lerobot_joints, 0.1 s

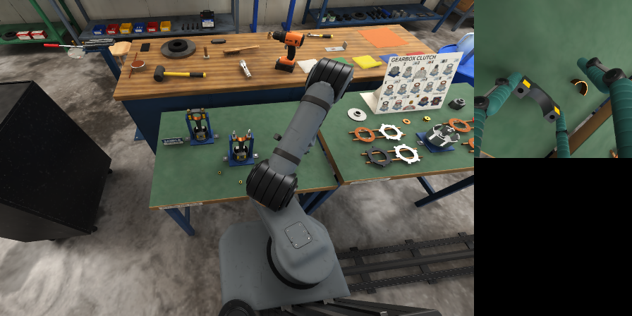R joints -18 59 52 130 -11 -31 64, 537 -176 63, 40 -15 -90, 90 23 36, 101. Torso joints 836. Camera 10 161 857, 55 -7 -83, -12 -99 0
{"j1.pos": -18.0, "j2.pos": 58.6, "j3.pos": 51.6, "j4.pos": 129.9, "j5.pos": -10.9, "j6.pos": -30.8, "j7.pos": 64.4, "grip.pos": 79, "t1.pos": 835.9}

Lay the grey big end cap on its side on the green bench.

{"j1.pos": -15.8, "j2.pos": 64.7, "j3.pos": 58.9, "j4.pos": 132.6, "j5.pos": -20.4, "j6.pos": -54.0, "j7.pos": 75.0, "grip.pos": 75, "t1.pos": 835.9}
